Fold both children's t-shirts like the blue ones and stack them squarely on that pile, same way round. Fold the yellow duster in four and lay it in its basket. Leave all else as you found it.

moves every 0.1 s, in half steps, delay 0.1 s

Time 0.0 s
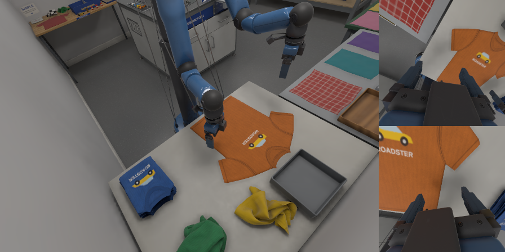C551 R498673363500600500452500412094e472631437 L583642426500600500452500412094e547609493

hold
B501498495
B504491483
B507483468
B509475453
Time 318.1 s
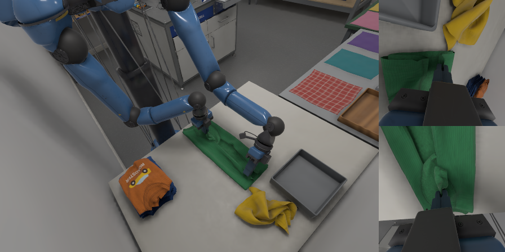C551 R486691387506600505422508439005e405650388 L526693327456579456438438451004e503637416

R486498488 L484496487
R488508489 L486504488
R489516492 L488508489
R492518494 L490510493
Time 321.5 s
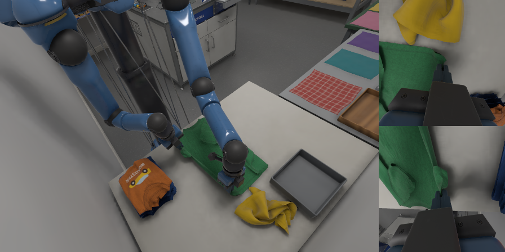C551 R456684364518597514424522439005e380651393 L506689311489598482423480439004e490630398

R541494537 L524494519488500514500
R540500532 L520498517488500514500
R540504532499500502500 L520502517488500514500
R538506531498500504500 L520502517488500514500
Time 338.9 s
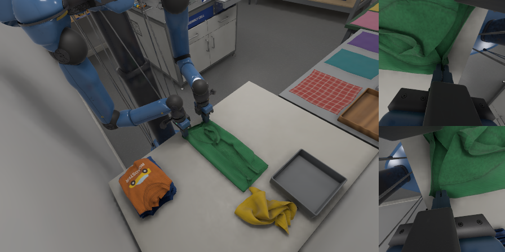C551 R459697389503600496562495422002e379651388 L488698410503600495438505579006e462645489

R497488505498500495528
R495490506498500495500
R495492506498502495512
R495492506497502494500
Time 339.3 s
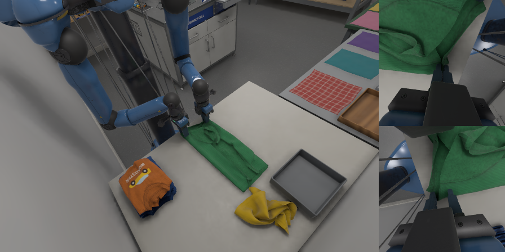C551 R458695390507600494562492422037e376651388 L488698410503600495438506579006e462645489

R494492508497500494508
R491496509499500493500
R493498510499500493500
hold
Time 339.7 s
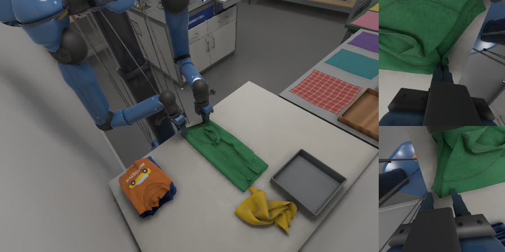C551 R456694392512599493561487422046e372651387 L488698410503600495438505579006e462645489

R499500502
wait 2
R501502498
R503510499
R504514500
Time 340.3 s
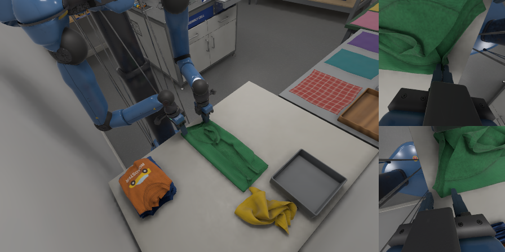C551 R456694392513599492561486422046e371650386 L488698410503600495438506579006e462645489

R507514499
R507510499
hold
R500500500
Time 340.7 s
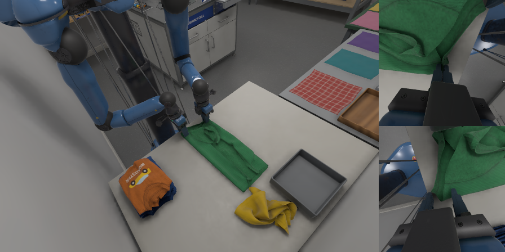C551 R457697392513599492561486422046e371650386 L488698410503600495438506579006e462645489

R500500500
R500504500
hold
R501502498500500500495
R502502496
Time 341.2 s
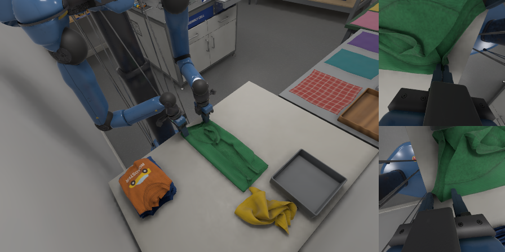C551 R457697392513599492561486422046e371650386 L488698410503600495438506579006e462645489

R505502496500500500490
R505500496
R505500496500500500493
R505502496
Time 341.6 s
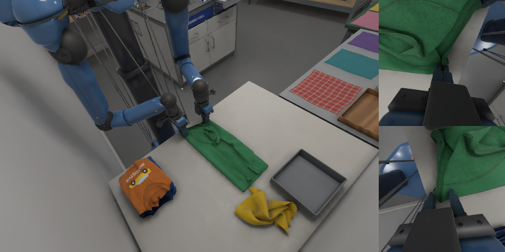C551 R457697391513599492561486422036e371650387 L488698410503600495438506579006e462645489

R505502494500500500495
R505502494
R505502496500500500495
R505502496
